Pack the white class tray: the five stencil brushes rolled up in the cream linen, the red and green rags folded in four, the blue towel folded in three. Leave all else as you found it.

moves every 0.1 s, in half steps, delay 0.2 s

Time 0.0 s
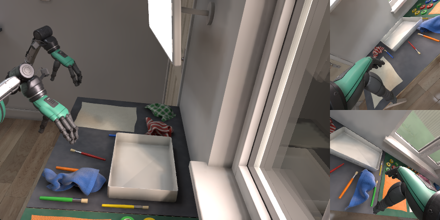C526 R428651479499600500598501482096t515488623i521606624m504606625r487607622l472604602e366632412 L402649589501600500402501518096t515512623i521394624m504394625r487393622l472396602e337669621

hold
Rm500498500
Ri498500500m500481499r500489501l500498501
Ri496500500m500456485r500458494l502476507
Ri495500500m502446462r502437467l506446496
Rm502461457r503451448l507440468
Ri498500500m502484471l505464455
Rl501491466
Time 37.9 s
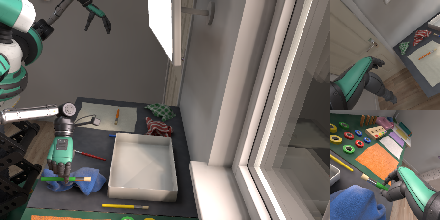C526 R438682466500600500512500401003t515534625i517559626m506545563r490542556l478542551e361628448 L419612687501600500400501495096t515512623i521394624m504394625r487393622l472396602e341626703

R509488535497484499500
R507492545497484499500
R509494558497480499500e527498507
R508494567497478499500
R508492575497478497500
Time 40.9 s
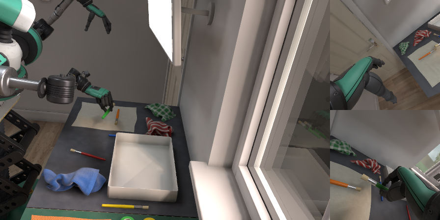C526 R452682593540591492590459483003t515534625i517559626m506545563r490542556l478542551e419628517 L419612687501600500400501495096t515512623i521394624m504394625r487393622l472396602e340625703

R504518557499484494500e497504541
R505516550502488495500e496508535
R505516544502490495500e494516529
R504520538500490496500e495534522
R502522534500492496500e492542517
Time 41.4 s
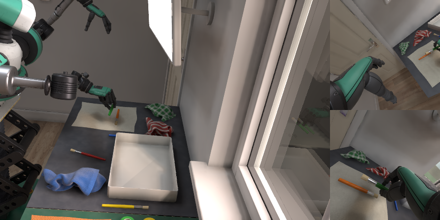C526 R454687610546589497588454495003t515534625i517559626m506545563r490542556l478542551e419630530 L419612687501600500400501495096t515512623i521394624m504394625r487393622l472396602e341625703

R503528531501494497500e490548516
R504526529501494497500e489544514
R501528526501494497500e488544512
R502526523501494497500e487540510
R502522519501496497500e489532509
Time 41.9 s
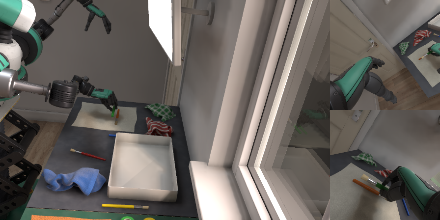C526 R455693619549587500587451502003t515534625i517559626m506545563r490542556l478542551e416641535 L419612687501600500400501495096t515512623i521394624m504394625r487393622l472396602e341626703

R500516513501498497500e493520508
Re497510503
hold
hold
hold
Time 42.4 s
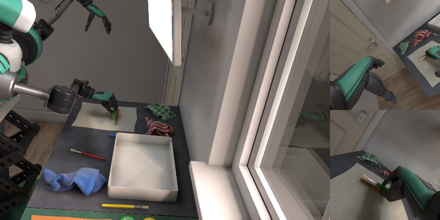C526 R455698623550587502586450504003t515534625i517559626m506545563r490542556l478542551e414648538 L419612687501600500400501495096t515512623i521394624m504394625r487393622l472396602e341626703

hold
R502504499
R502510499e494516496
R502514499e491524495
R502514499e492522497
R500514500e492520497
R500510500e492518497
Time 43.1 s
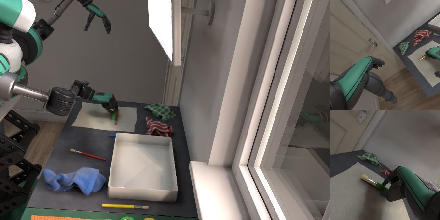C526 R456700623550587502587450504003t515534625i517559626m506545563r490542556l478542551e413651537 L419612687501600500400501495096t515512623i521394624m504394625r487393622l472396602e341626703

hold
hold
R500500500
hold
Rt501508498i501492498r500501500
Rt500503499i500497499
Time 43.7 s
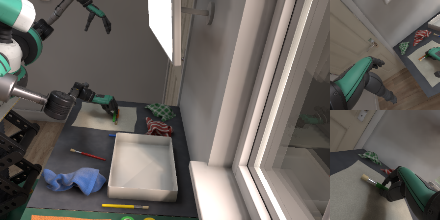C526 R456702623550587502586450504003t515534625i517559626m506545563r490542556l478542551e411654537 L419612687501600500400501495096t515512623i521394624m504394625r487393622l472396602e340626703

Rt500499500i500501500r500499500
Rt500499500i500501500r500499500
Rt500498500i500502500
Rt500498500i500502500
Rt500495500i499505500m500500502r500500501l500499501
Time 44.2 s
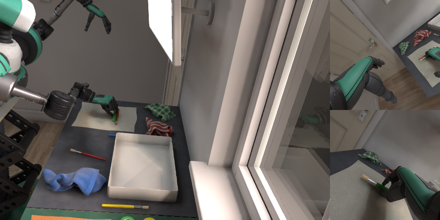C526 R456702623550587502586450504006t515532625i516561626m506545563r490542556l478542551e411654537 L419612687501600500400501495096t515512623i521394624m504394625r487393622l472396602e340626703

Rt500497500m500501504r500498503
Ri499503499m500499506r500499506l501498505
Rm500499504r500499504l501499503
Rm500498505r500500503l501499505
Rr500500502l500499504
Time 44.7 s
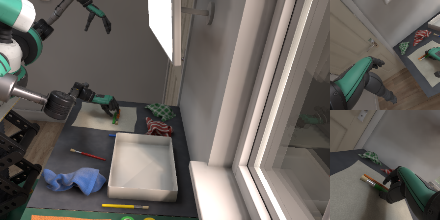C526 R456702623550587502586450504012t515528625i516566625m507545568r490540561l478540554e411654537 L419612687501600500400501495096t515512623i521394624m504394625r487393622l472396602e340626703

Ri500499500m500499504r500500502l500499504
Rm500500502r500500502
Rm500501502r500500502
Rr500500502
hold
R499498498
R497488499499498503500e500508491
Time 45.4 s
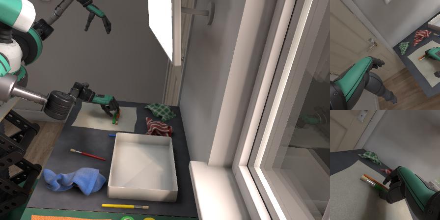C526 R456702623550587502586450504012t515528625i516565625m507544574r490540565l478539559e411654537 L419612687501600500400501495096t515512623i521394624m504394625r487393622l472396602e340626703

R493474499500496504500e498514486
R492466497501496506500e496516482
R492462497499496507500e497512484
R490468498498494505500e501504488
R493474499500496504500
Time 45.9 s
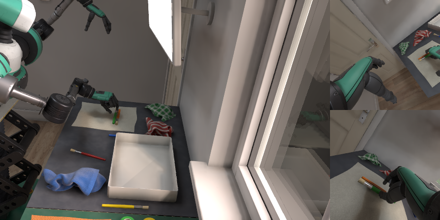C526 R454696623546589504588454506012t515528625i516565625m507544574r490540566l478539559e411657534 L419612687501600500400501495096t515512623i521394624m504394625r487393622l472396602e341625703

R497484499
hold
R500498500500498500500
hold
R500498500500500500500
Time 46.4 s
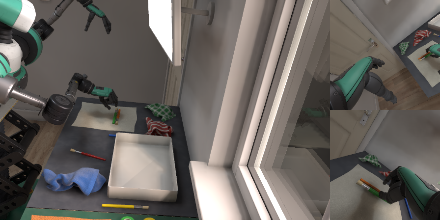C526 R453692623544590504589456508012t515528625i516565625m507544574r490540566l478539559e411657532 L419612687501600500400501495096t515512623i521394624m504394625r487393622l472396602e341626703

R499498498500500500500
R505496491499492503500
R510496482498484505500
R513494474499482507500
R513494470499478507500
R515492469497476508500
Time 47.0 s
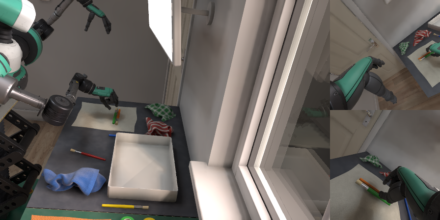C526 R454692621541591506590458515012t515528625i516565625m507544574r490540566l478539559e412656528 L419612687501600500400501495096t515512623i521394624m504394625r487393622l472396602e341626703

R516490468498476510500
R516490467498474510500
R517490466496472511500e503472439
R517492464495472509500
R518490463493470510500
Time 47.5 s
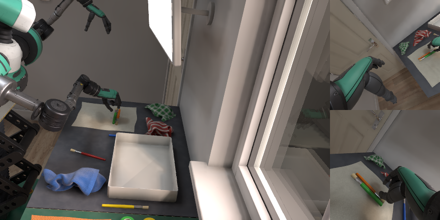C526 R457690613531594512587466535012t515528625i516565625m507544574r490540566l478539559e414653512 L419612687501600500400501495096t515512623i521394624m504394625r487393622l472396602e341626703

R518492463493470510500
R521490464493470510500
R518492463493470510500
R518492463493470510500
R519492465493470508500
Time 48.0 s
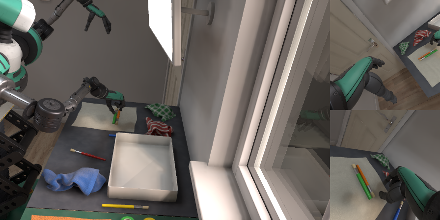C526 R462688604519597514577477560012t515528625i516565625m507544574r490540566l478539559e414645499 L419612687501600500400501495096t515512623i521394624m504394625r487393622l472396602e340626703

R520492467490470507500
R518496468490470507500
R518496468492470506500
R517496470492470506500
R516498473491472504500
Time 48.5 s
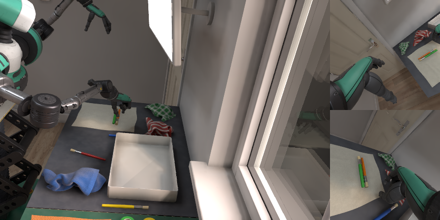C526 R467686594508599510558487580012t515528625i516565625m507544574r490540566l478539559e413637492 L419612687501600500400501495096t515512623i521394624m504394625r487393622l472396602e340626703

R514502474491472504500
R516506473491472504500
R519510474491470504500
R518512476492470502500
R516514477492470502500
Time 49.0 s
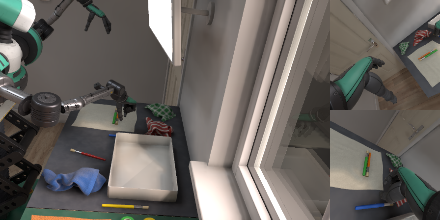C526 R471686586501600504535496594012t515528625i516565625m507544574r490540566l478539559e414637494 L419612687501600500400501495096t515512623i521394624m504394625r487393622l472396602e340626703

R517516475490470502500
R516516477492472502500
R513514481493474499500
R512512483493478499500
R509510485494484501500
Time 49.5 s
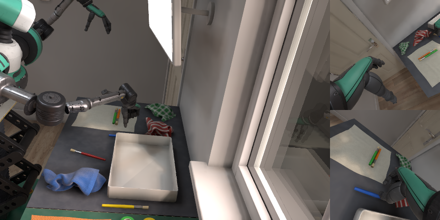C526 R476690580499600497507503600012t515528625i516565625m507544574r490540566l478539559e416639500 L419612687501600500400501495096t515512623i521394624m504394625r487393622l472396602e340626703

R505504491496490500500
hold
hold
hold
R498512501
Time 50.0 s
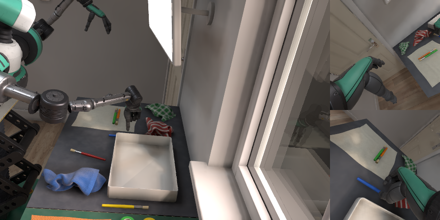C526 R478692577500600493494507600012t515528625i516565625m507544574r490540566l478539559e417639505 L419612687501600500400501495096t515512623i521394624m504394625r487393622l472396602e340626703

R497524499e499504498
R496532500
R496532500
R496530500
R497526499
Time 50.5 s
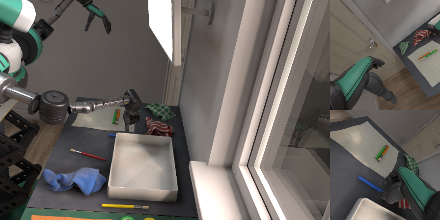C526 R477697577500600493494507600012t515528625i516565625m507544574r490540566l478539559e417640505 L419612687501600500400501495096t515512623i521394624m504394625r487393622l472396602e341626703

R497518499
R499514498
R499512498
R500510500
R500506500
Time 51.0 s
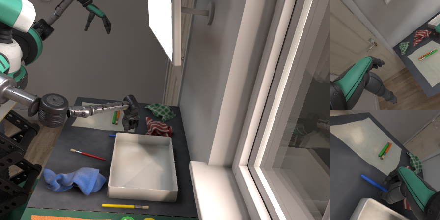C526 R476703576500600493494507600012t515528625i516565625m507544574r490540566l478539559e416644505 L419612687501600500400501495096t515512623i521394624m504394625r487393622l472396602e341626703

R501506497
hold
Ri499501501
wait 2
R501506497t501505499i500498500
Rt500507500i500495500
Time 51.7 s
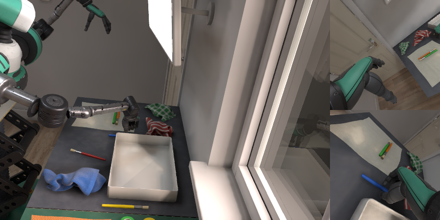C526 R476704577500600493494507600011t515528625i515564626m507544574r490540566l478539559e416644505 L419612687501600500400501495096t515512623i521394624m504394625r487393622l472396602e340626703

Rt500506500i500494500
Rt500505500i501494500
Rt500506500i501493500
Rt500501499i501495499
Rt500505498i501492497m500500499
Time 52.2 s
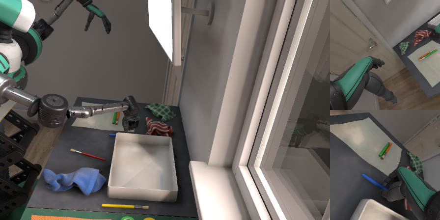C526 R476703577500600494494506600003t515535625i515561626m507544574r490540566l478539559e416644505 L419612687501600500400501495096t515512623i521394624m504394625r487393622l472396602e340626703

Rt501509497i502488496m500500497r500500497l501501497
Rt501510497i502490497
Rt501510497m500500497r500500497
Rm500500497r500500497l501500498
Rm500500497l501500498
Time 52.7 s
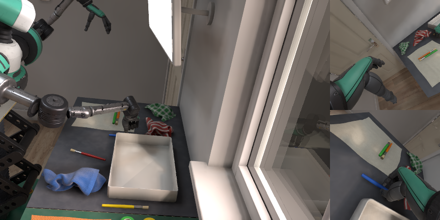C526 R477704577500600494494506600001t515535624i516559626m507544571r490540563l479540557e416644505 L419612687501600500400501495096t515512623i521394624m504394625r487393622l472396602e341626703

Rm500500497r500500497l500500498
hold
R499500498m500500497r500501497l500500498
R499492498
R500484500m500500497r500501498l500501498
R500476500
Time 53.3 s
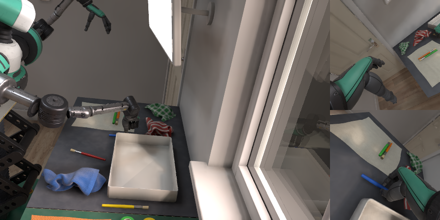C526 R477703577500600493494507600001t515535624i516559626m507544566r490540558l479540553e416644505 L419612687501600500400501495096t515512623i521394624m504394625r487393622l472396602e341626703

R498476501
R499476503m500501498r500501499l500501499
R497476508503504501500
R496476515504508500500
R490474522506516499500t502509497r499502499e499488483
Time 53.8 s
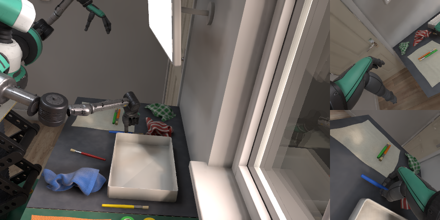C526 R476698577500600493494507600001t515535624i516559626m507544563r490541557l478541552e416642504 L419612687501600500400501495096t515512623i521394624m504394625r487393622l472396602e341626703

R485472531511522499500e496488477
R482472537513526499500
R481474540514530498500
R479476545516534497500
R479478545516534497500
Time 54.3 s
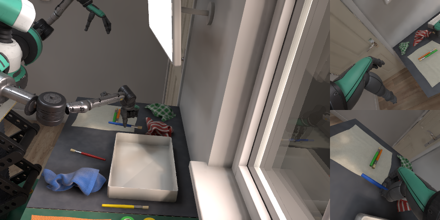C526 R474692584500600500511500599002t516535624i516559626m507545562r490543556l478542551e415640500 L419612687501600500400501495096t515512623i521394624m504394625r487393622l472396602e340625703

R479484540514532496500
R479490536514532496500e499486487
R478494534512530497500
R479498531511528495500
R479500531511530495500
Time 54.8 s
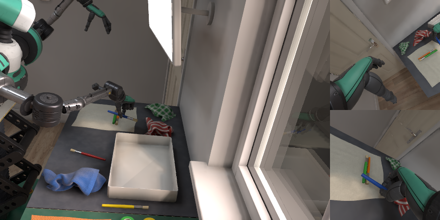C526 R468687595505599512540487591002t516535624i516559626m507545562r490543556l478542551e414638495 L419612687501600500400501495096t515512623i521394624m504394625r487393622l472396602e340625703

R479502531511532495500
R479502531510532493500
R477504532509534491500e501530522
R478504534509536491500e503534530
R480506533509536491500e501538537
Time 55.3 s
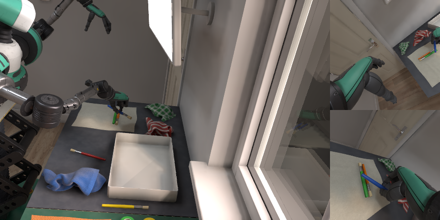C526 R463688604515597518563477574002t516535624i516559626m507545562r490543556l478542551e414641496 L419612687501600500400501495096t515512623i521394624m504394625r487393622l472396602e340625703

R479506531508534490500
R479504531506534489500
R478506530507534490500
R480508529505532491500
R482510528504530489500
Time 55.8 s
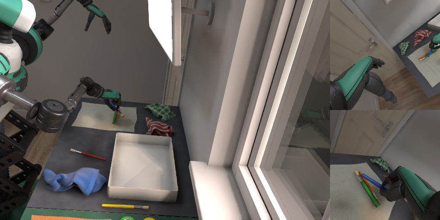C526 R458689613530594518581466548002t516535624i516559626m507545562r490543556l478542551e414650507 L419612687501600500400501495096t515512623i521394624m504394625r487393622l472396602e341626703

R483510525502528490500e494518560
R484510523503526492500e493514558
R485510520501524493500e492514554
R488512517501522493500e491512548
R491510513499518494500
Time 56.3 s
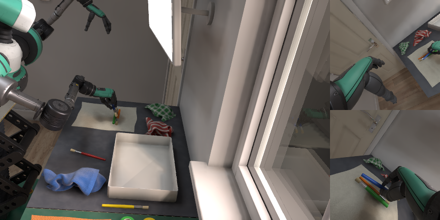C526 R454691620542590512587457523002t516535624i516559626m507545562r490543556l478542551e413657522 L419612687501600500400501495096t515512623i521394624m504394625r487393622l472396602e341625703

R493510510500514496500
R494510507500510496500
R497512503501508497500
R500514500499506498500e487520510
R500516500499504498500e485524507
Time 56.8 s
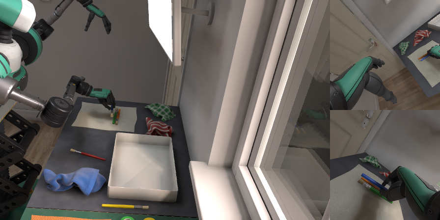C526 R452694623548587505587452509002t516535624i516559626m507545562r490543556l478542551e410659532 L419612687501600500400501495096t515512623i521394624m504394625r487393622l472396602e341626703

R501520497499504498500e485522505
R502520499
R500520500502504499500
R500516500
R500514500499502498500
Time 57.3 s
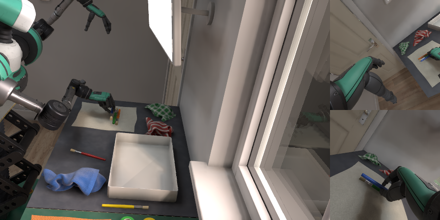C526 R452699623549587503587450506002t516535624i516559626m507545562r490543556l478542551e407664534 L419612687501600500400501495096t515512623i521394624m504394625r487393622l472396602e340625703

hold
R500502500500500500500
hold
hold
Rt501507498i500493497
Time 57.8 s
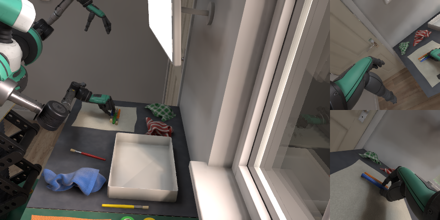C526 R452702623550586502586450504002t516535624i516559626m507545562r490543556l478542551e406666535 L419612687501600500400501495096t515512623i521394624m504394625r487393622l472396602e340626703

Rt500502499i500498499
Rt500499500i500501500
Rt500499500i501501500
Rt500499500i500502500
Rt500498500i500502500
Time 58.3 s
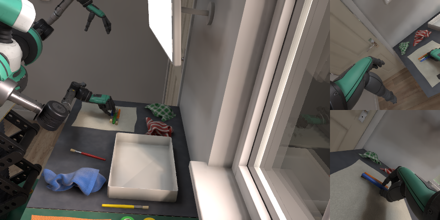C526 R452702623550587502586450504004t515534624i516560626m507545562r490543556l478542551e406666535 L419612687501600500400501495096t515512623i521394624m504394625r487393622l472396602e340626703

Rt500495500i499505500m500500502r500499501l500499501
Rt500497500r500499502l500500503
Ri499502500m500499507r500498506l500499503
Rm500497506r500499504l501498505
Rm499499507r500499507l501498504
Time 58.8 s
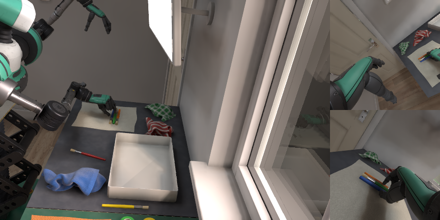C526 R452702623550587502586450504010t515530624i516565626m507545564r490542557l478541553e406666535 L419612687501600500400501495096t515512623i521394624m504394625r487393622l472396602e340626703

Rm499501504l500500503
Rm500501503r500499503l501500502
Rm500500502r500500502l501500502
Rm500500502r500500501
R498498501
R496486500501498502500
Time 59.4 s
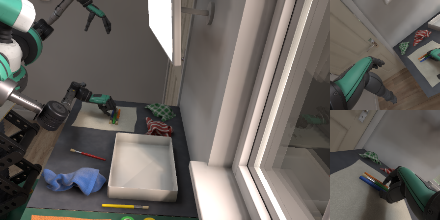C526 R452702623550587502586450504009t515530624i515565626m506543573r490540566l479539559e406666535 L419612687501600500400501495096t515512623i521394624m504394625r487393622l472396602e340626703

R493474499500498504500
R493466499500498504500
R493462499500496504500
R492466497500494504500
R492472497500494504500e513486490
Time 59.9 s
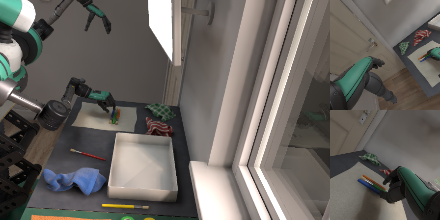C526 R450696623548588503588452506010t515530624i515565626m506544574r490540566l479539559e407665534 L419612687501600500400501495096t515512623i521394624m504394625r487393622l472396602e340626703

R490482493498492505500
R492488486499490507500
R494490472499486507500
R494490459500482509500
R493492446498480510500
